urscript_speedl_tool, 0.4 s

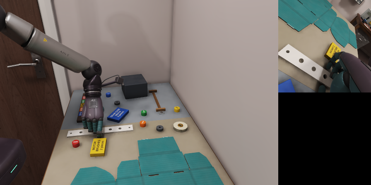R -159 487 638, 0 100 0, 12 0 -99, 28, tips 16 17 106, 16 76 108, 6 43 74, -10 40 66, -22 39 59. Base. Camera 483, -1 45 89, 100 3 0

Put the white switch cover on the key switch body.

speedl(in_tool([0.000, 0.000, 0.000, 0.00, 0.00, 0.00]), a=5)
rq_move(203)
set_thumb([0.003, 0.013, 0.000])
set_index([0.005, -0.017, 0.001])
set_middle([0.000, 0.000, 0.000])
set_ring([0.000, 0.000, 0.000])
set_little([0.000, 0.000, 0.000])
set_base([0.000, 0.000, 0.000])
